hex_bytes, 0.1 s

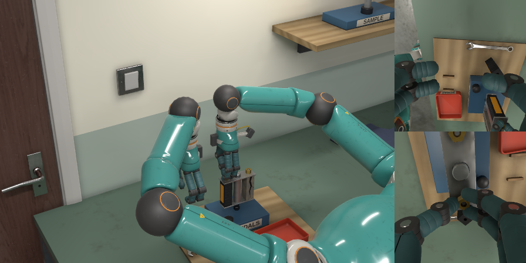R 69 904 1374, 0 100 -2, 41 -1 -91, 2, tips 0 -10 145, 12 9 147, -12 10 146. L -38 851 1198, 0 100 0, -44 0 90, 45, tips 0 32 129, 12 -30 131, -12 -30 131. Base. Camera 1962, -1 49 87, 100 1 0

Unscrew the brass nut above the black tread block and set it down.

7F68057FE8117FB551FF5800800800800800800800800800800800800800800800A48800800800800800800800800800800800800
